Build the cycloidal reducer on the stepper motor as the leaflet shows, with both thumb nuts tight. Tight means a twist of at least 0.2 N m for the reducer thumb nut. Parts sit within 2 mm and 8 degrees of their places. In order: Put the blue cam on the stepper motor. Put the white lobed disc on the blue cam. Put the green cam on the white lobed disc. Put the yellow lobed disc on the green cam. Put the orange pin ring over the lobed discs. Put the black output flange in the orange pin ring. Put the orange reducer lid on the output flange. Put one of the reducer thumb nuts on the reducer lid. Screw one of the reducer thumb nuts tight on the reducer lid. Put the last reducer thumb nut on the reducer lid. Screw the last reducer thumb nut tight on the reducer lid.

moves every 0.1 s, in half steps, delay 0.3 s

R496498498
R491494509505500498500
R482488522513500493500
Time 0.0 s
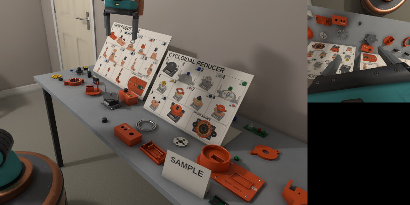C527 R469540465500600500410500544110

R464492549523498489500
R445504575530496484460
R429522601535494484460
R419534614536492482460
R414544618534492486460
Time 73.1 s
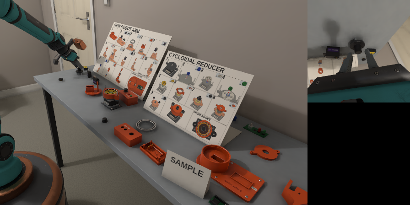C527 R383617593534579550418500557038

hold
R499498497500500500462
hold
hold
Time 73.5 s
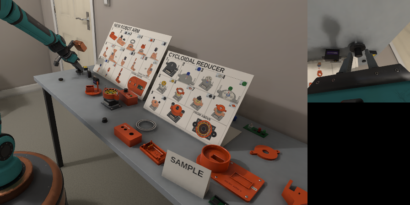C527 R384618593534579550418500557038

hold
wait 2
R502474496
R506448487
R519418467
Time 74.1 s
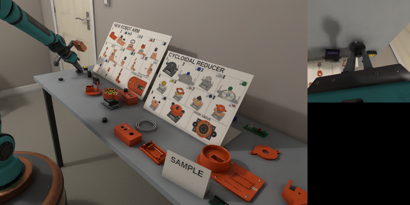C527 R383618593534579550418500557021

R532406440
R551412411
R562426393500502500500
R573446380
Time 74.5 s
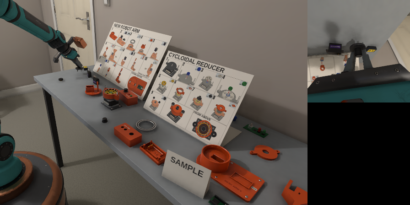C527 R385611591534579550418500557021

R576458375500504500500
R579468372
R579472372500506500500
R584474372498506499500
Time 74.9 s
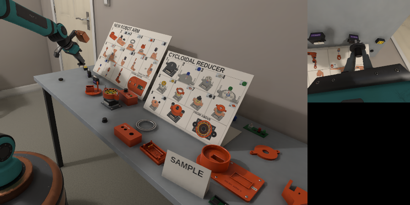C527 R395599574534579550418499557021

R586474373498508499500
R587472374498508499500
R588472376498510499500
R589474375498510499500
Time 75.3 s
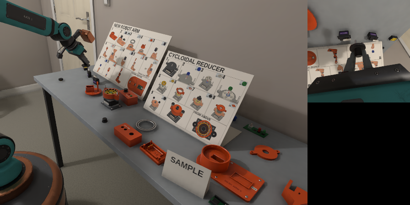C527 R410595551535580549419499559021

R591476376498510499500
R591480376499512497500
R591486376499512497500
R590494373498512499500
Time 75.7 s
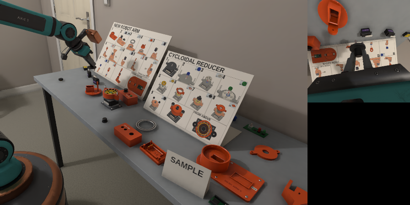C527 R424591532537580547422499563021

R590502373498510499500
R588512372500510500500
R585522375498510499500
R575532385498510499500
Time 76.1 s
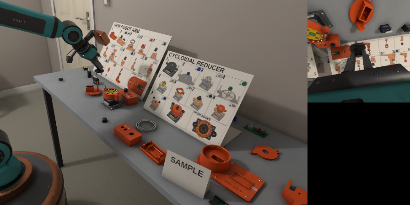C527 R437589515540579546426499567021

R564540402498510499500
R546542429498510499500
R529540454
R514528476
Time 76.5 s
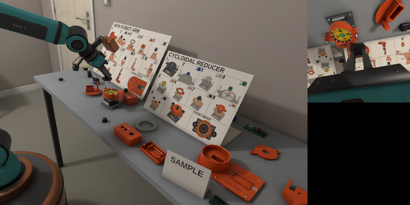C527 R450593496542579544429499570021

R505516489500502500500
hold
hold
R498498499
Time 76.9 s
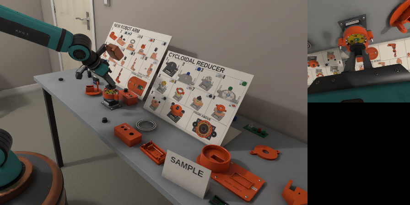C527 R455599489544580542431499573021

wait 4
R496498498
R496498500
hold
hold
hold
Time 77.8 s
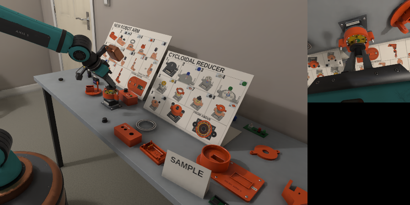C527 R455599488544580542432499573021

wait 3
R499504497501500498500
R497510496
R497514496499500497500
R499514497
R499514497
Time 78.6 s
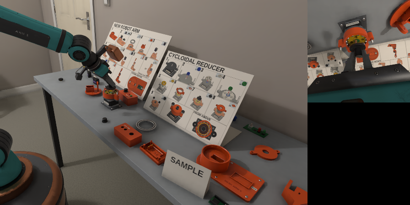C527 R455599489544579542432499573021

R499516497
R498518499
R498516499
R498512499
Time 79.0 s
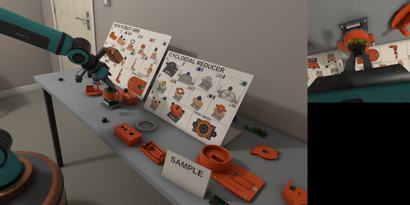C527 R455602488545579542432500573021

hold
hold
hold
hold
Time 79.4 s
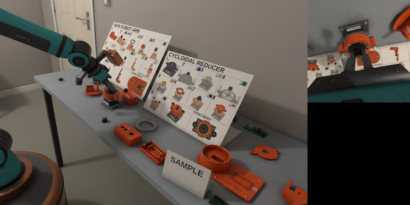C527 R454605488545579542432500573021

hold
hold
R498498499500500500510
hold
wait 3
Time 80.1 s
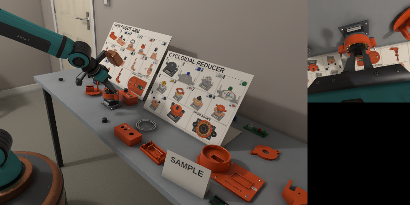C527 R454605488545579542432500573030

hold
R502476496500506500500
R505450494500510500540
R518416487499518502540
R533396474499522502540
R558390460498524504540
R579400445498524504500
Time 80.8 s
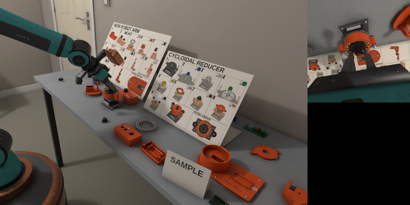C527 R455603488545579540433500575032

R597420435496522503500
R608440427496518503500
R615458421496514503500
R621470419498512504500
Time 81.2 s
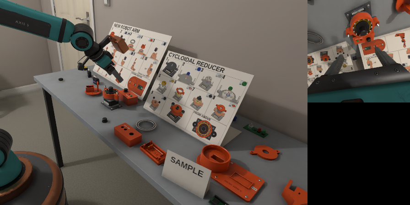C527 R462587483549580534443499582094

R622482418498512504500
R622490416497512501500
R621496415497510501500
R621500415497508501500
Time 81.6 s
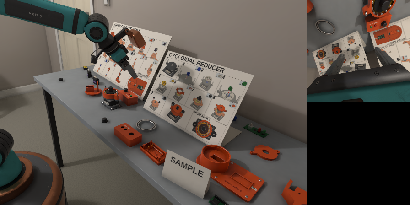C527 R480579471550582529450499587094

R619502414497508501500
R619504414500508500500
R617504413500510500500
R618502411501510498500
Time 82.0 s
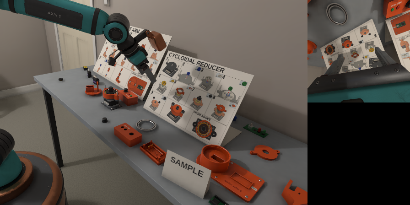C527 R500578458550583525455499589094

R616502410499510497500
R616500410499510497500
R614498410499512497500
R615494408500514496500
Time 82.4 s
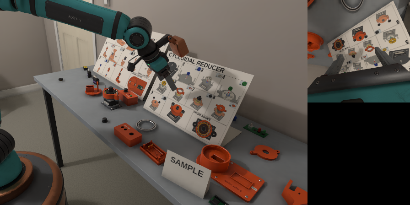C527 R522579443550583523460499592094

R613492407500514496500
R614492405500514496500
R615492408500514496500
R617492409500514496500
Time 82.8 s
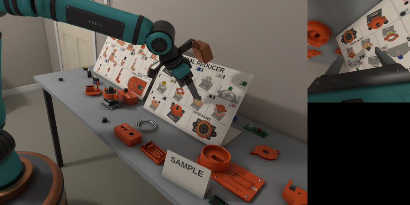C527 R539579430552583520465499594094

R618494416500514496500
R622496422501512498500
R627504434499508502500
R631514449497504505500
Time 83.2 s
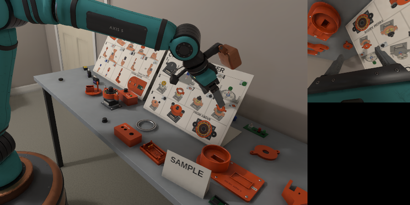C527 R558578416555582516472500596094

R631532467496498509500
R626548485497494510500
R615568502497492510500
R603588513
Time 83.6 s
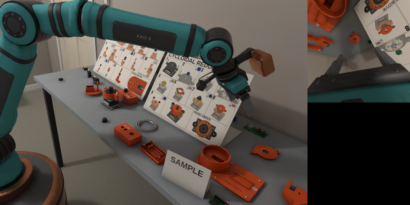C527 R581579404554583513477499597094

R585606518
R564616519500500496500
R545614513503504490500
R527604509504506488500
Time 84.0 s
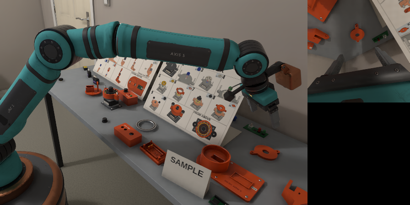C527 R599591404549586514474500597094

R513582504504508488500
R506560501503506490500
R502534501
R498514499500502496500
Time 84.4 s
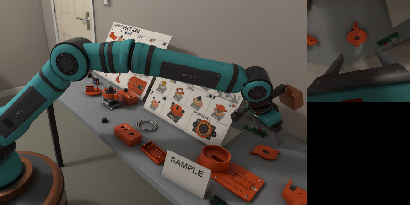C527 R607607406552584514475500597094

hold
hold
hold
hold
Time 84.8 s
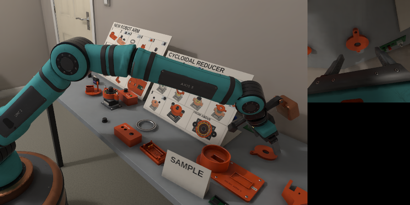C527 R608616406556582513478499598094

hold
hold
hold
R498494499
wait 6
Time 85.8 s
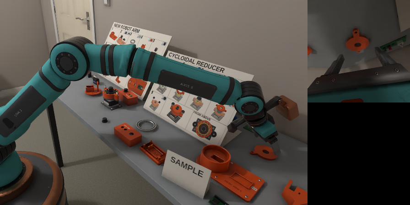C527 R608616406556582513478500598094

R504508502
R512522504
R516536504
R516542504
R510536503
R505526503
R500514500
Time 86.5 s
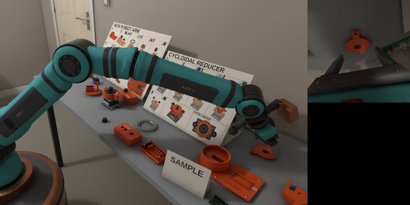C527 R610620407556582513478500598094

hold
R498500499
hold
R498498499500500500460
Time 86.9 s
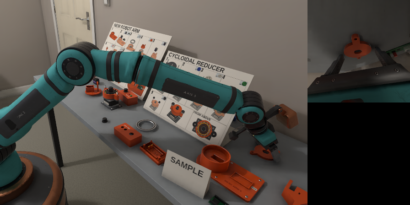C527 R611624407556582513478500598094

R498496499500500500460
R498496499500500500460
R498496499500500500490
R498496499500500500490
R498496499500500500490
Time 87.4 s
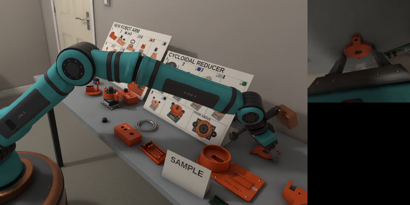C527 R611625407556582513478500598077

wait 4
R496472498501500498500
R494446499
R490406497502498496500
R486380497
R475362496501496498500
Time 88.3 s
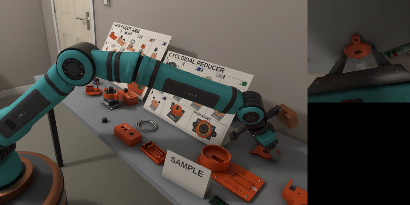C527 R611622407556582513478500598077

R462356495499496497500
R444362492500494500500
R427368490500494500500
R403386492499492502500
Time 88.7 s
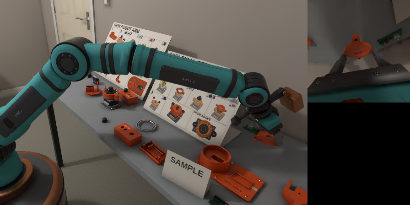C527 R609605407557581514477500597077

R386406495498490504500
R369430502498488504500
R359454510499488506500
R355476526499486506500
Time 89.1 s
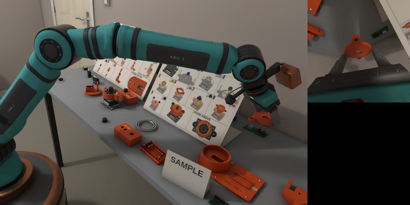C527 R597586405556581516473500596077

R357490545500484504500
R366498567501482503500
R375502585501478503500
R386504599499474502500
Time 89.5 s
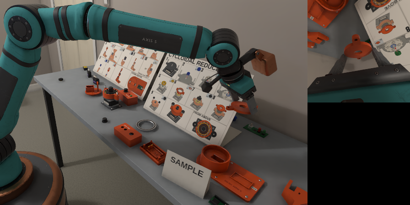C527 R576579407553583519467500594077

R390504608499468502500
R393504612499462502500
R390502613501458503500
R387500611498452504500
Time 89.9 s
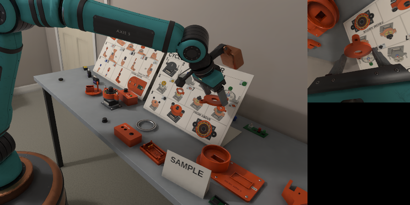C527 R554580423549583526453501588077

R384498607497448505500
R379498603495442506500
R376496597494438508500
R370496591491436509500
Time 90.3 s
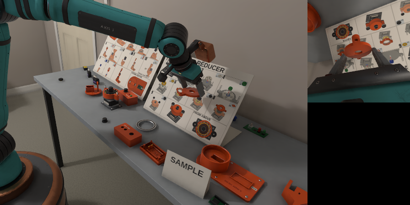C527 R539580439542584534436501577077

R365494587491434509500
R362494583490430506500
R362496579490428506500
R361498576488426505500
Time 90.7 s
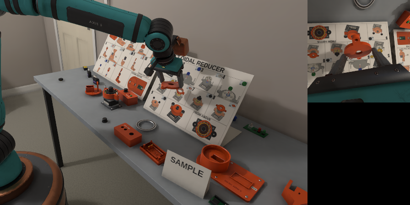C527 R519580454526587542414501552077

R361500574489426504500
R360504571490424502500
R359508568493422501500
R362516565496420503500
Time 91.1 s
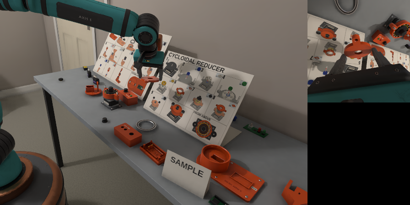C527 R497580467507590543401501515077

R364522562499420502500
R370536558504420504500
R378546553510422507500
R397560545518428513500
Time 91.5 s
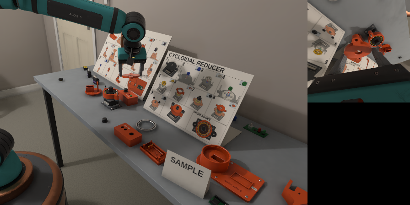C527 R475583478490592538404501472077

R420570534521438520500
R449566522521456521500
R470552512515470519500
R487530504510484512500
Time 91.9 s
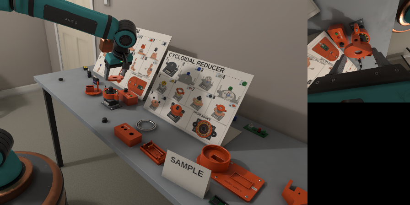C527 R456591486471589535424501436077

hold
hold
hold
hold
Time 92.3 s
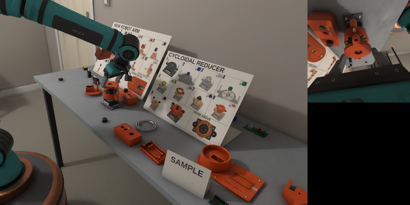C527 R451599488456582536436500423077

R498498499
hold
hold
hold
hold
R498498499
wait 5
R498502499
R498508499502500501500
R498512499
R498514499
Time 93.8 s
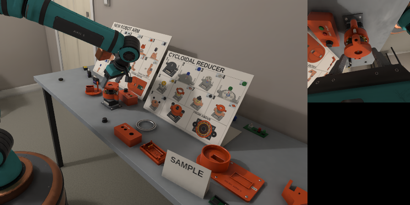C527 R452599488456582536436500423077

R498514499
R498514499
R498516499
R498516499
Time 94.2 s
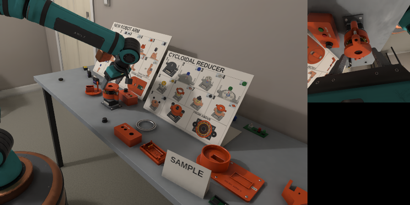C527 R452601488456582537436500423077

R498516499
R498514499
R496510498
hold
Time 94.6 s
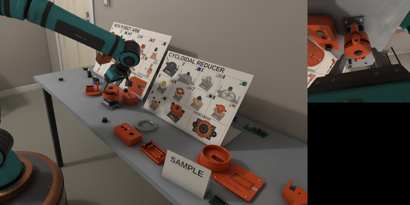C527 R452604488456582537436500423077

hold
hold
hold
hold
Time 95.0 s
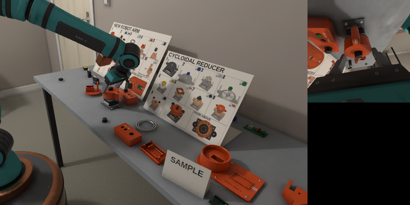C527 R452606488456582537436500423077

hold
R498500499500500500510
hold
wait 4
R488484510496508494500
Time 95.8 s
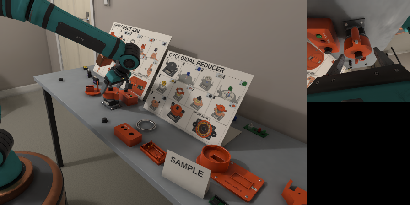C527 R452606488456582537436500423087

R476470521492518489460
R451460545485536486460
R429460565483552485460
R412470583485562486480
R400478589486564488500
R396486591488560492500
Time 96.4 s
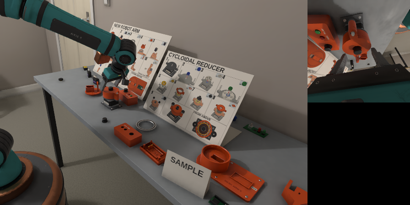C527 R449603491462585537430500429062

R394490592492556494500
R392498591496550496500
R388502590497544496500
R387508589498536499500
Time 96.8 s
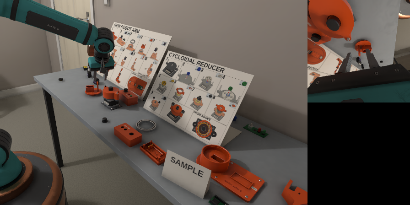C527 R434600505481590538410499456042

R387512589498532499500
R387516589498526499500
R387518589496524500500
R386520586494520499500
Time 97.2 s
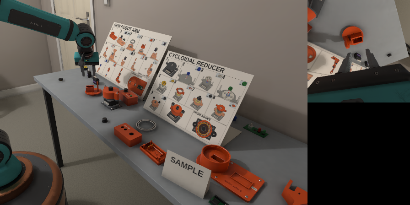C527 R417600519493592538402500481042

R385522583491520500500
R385524583487518500500
R386524582479520501500
R386526582474520503500
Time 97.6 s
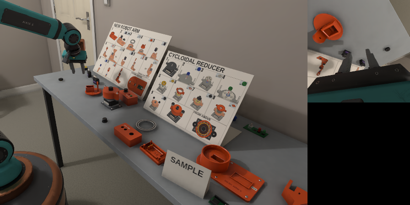C527 R400603533499593536400501495042

R387530578469520505500
R398532570466518505500
R412534556464516505500
R436534539469512505500
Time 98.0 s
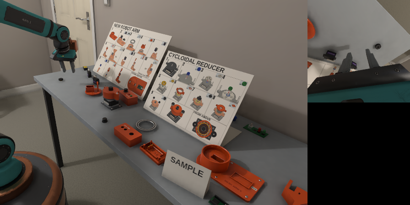C527 R382607546502596526400501506042

R457532523473510505500
R479522512
R489512504
R498502499497500501500
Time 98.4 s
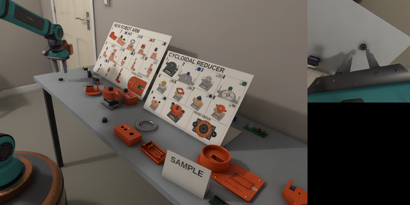C527 R367613556502600507401501515042

hold
hold
hold
hold
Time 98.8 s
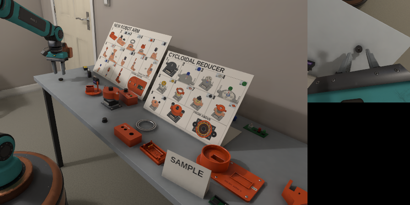C527 R364616558501600500402501518042

hold
hold
R501498498
hold
hold
R501498498
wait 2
R498514499
R498528499
R498542499499500502500
R500546500
